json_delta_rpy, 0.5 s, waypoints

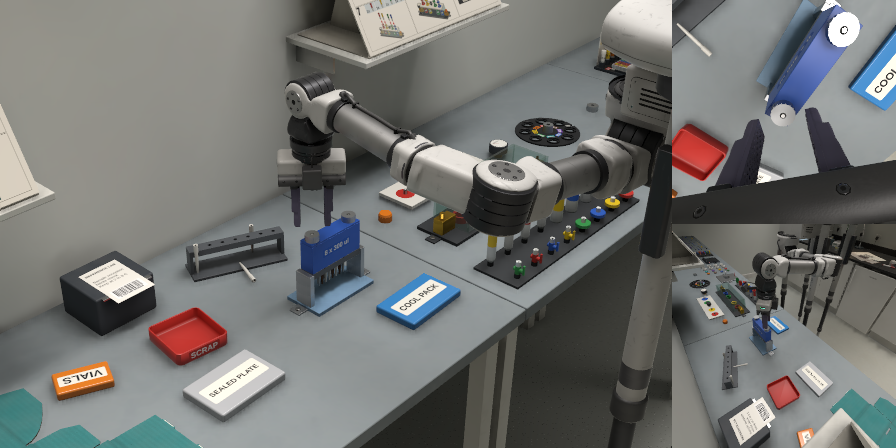R 632 371 173, 0 0 -100, -70 -72 0, 40. Base. Camera -413 1424 1038, 59 -63 -51, -73 -68 0

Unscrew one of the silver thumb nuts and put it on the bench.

{"arm": {"position": {"x": 0.7, "y": 0.7, "z": -4.9}, "rotation": {"roll": -0.1, "pitch": 0.0, "yaw": -44.6}}}
